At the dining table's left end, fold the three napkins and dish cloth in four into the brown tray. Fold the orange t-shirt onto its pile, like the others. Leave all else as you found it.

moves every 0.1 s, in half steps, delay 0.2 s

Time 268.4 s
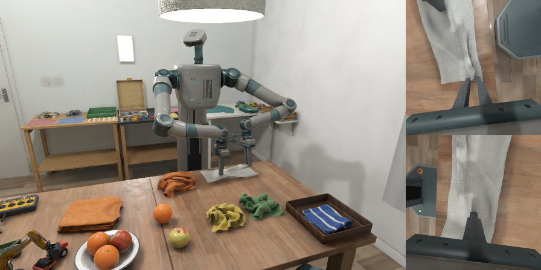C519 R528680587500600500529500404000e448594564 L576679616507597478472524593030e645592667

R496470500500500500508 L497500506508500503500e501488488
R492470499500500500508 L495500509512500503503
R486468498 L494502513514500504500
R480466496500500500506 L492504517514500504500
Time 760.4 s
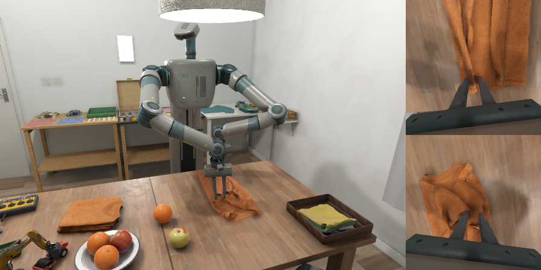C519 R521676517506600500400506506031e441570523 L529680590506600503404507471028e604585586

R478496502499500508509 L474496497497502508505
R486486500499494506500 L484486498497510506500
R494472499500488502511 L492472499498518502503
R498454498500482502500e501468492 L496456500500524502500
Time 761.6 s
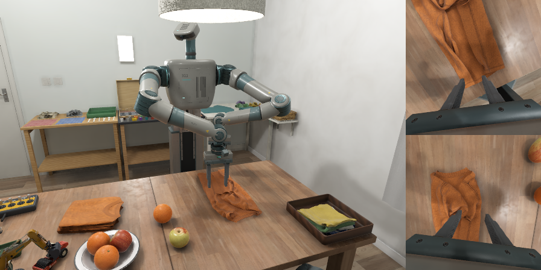C519 R519656514500600500402500481070e440556519 L525661589500600500400500510052e605568579

R519448488500478500510 L536462502500540498506
R521450488500478502500 L544464503500540498500
R524452487500478502510 L548468503500540500506
R526452485500476500500e526474501 L552472504500538500500e541434527
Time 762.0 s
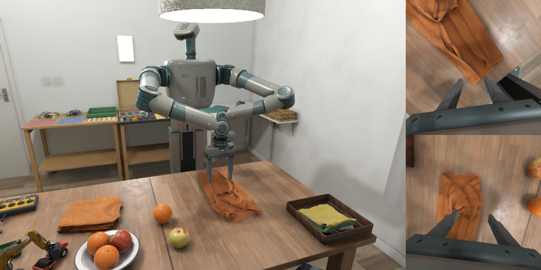C519 R522646511500600500406500466100e442551519 L533653588500600500407500537070e610558579

R524456485500478500500e524478503 L552474504500536500500
R517468490e520484502 L538482502500526500500
R507484495500494500500e514494502
hold
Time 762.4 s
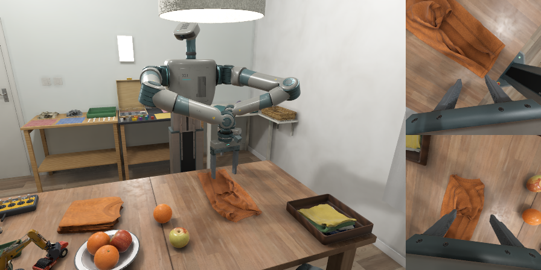C519 R526640509500600500410500456100e445546519 L541650589500600500416500554070e617547584

hold
R498498502 L498498502500500498500
L498498502
hold
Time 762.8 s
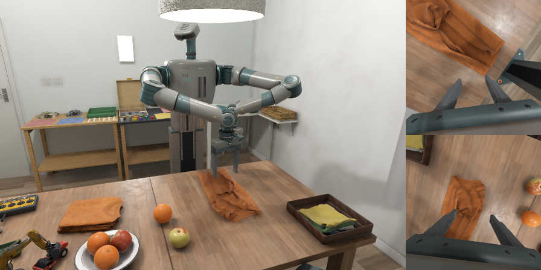C519 R526639509500600500410500455100e446546519 L541650589500600500416500555070e618547585

R496498504500496500494 L498498502500500500497
R487500511500486498500 L498500502500506500500
R477500522498472498496 L498500502500514500500
R471500529498462498500 L496500502498518502500e502502504
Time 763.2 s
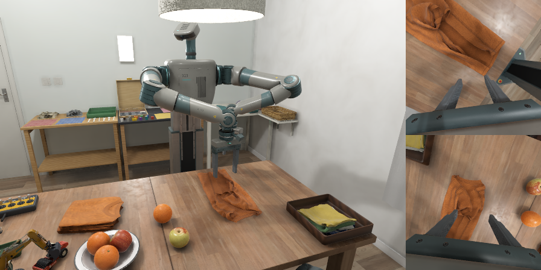C519 R526639509500600500412500453094e445546519 L541650589500600500417500556067e617547584

R468498533498460498495 L496500502498520502496e505508509
R468498535500458498500 L496502504498520502500
R470500537500458498494 L498504504500520502500
R471502539500458498500 L495504506500520502500e504506504
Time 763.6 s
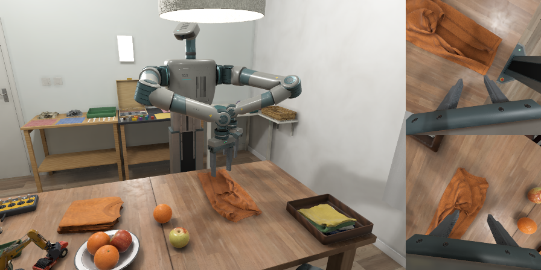C519 R521640514501600499425500433085e439545518 L541650589499600499424500565063e618547585

R471502539498460498495 L495504506498520502495e507512509
R473502541500460498500 L495504506498520502500
R473502543500460498495 L495504506498520502500
R473504545500458498500 L495506506498520502500e502508504
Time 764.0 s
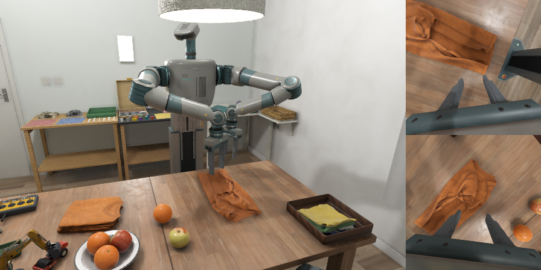C519 R516640521503600499444501417074e434545517 L540651589498600499433499574058e619549586

R475504545498458498495 L493508505500522500496e506514505
R476504548498458498500 L493508507500522500500e500514502
R476504548500460498495 L493508507498520502497
R476504550500460500500e490494499 L493508507498520502500
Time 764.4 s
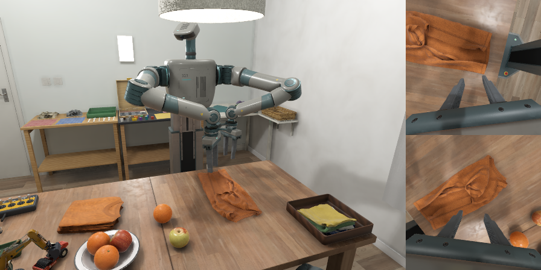C519 R512641529505600499468501405064e430545517 L540652590497600499443499582054e619551587

R478506550500460500495 L493508507498520502500e503514506
R478506552498458498500 L493508507498520502500e505520511
R480508554500458498495 L493510507498520502496e507524513
R480506554500458498500 L493510509498520502500e501516506
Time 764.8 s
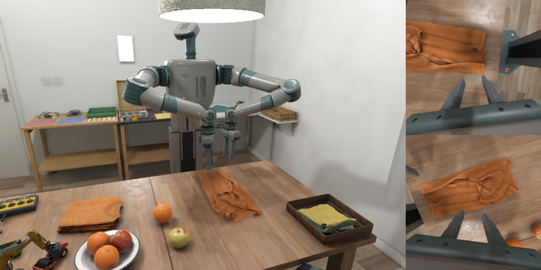C519 R509642537505600500492500400054e428544517 L539654591495600498454499589051e619554587

R480508556500458498495 L493510509500520502497e500508502
R480508556498460498500 L493510509500520502500e500512504
R480510556498462498500 L491510507498520502500e499518506
R482512556498474498500 L491512507e499522506
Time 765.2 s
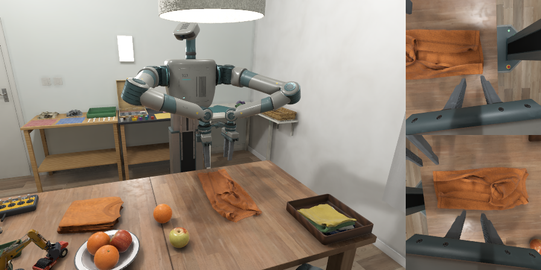C519 R505644547507600501518500402044e428544517 L538656592494600498465499594044e619556588

R483516558498486498497 L491514509
R485524561 L491516509496502500500
R485530563 L491518511496500500496
R487538565498500500500 L488520513496500500500
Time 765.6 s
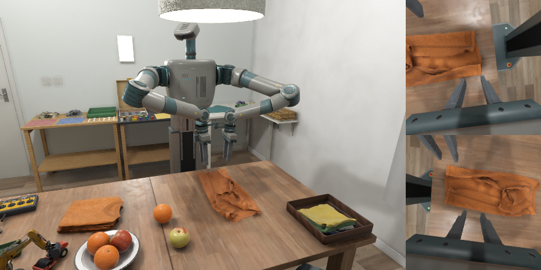C519 R503647557508600501529498404041e429548517 L536659593493600497471501596044e619560589

R488544567 L488524513
R488550571498500498500 L487526513498500500500
R490556571498500498496 L487526513496500500500
R490558573498500498500 L486528515e496546516
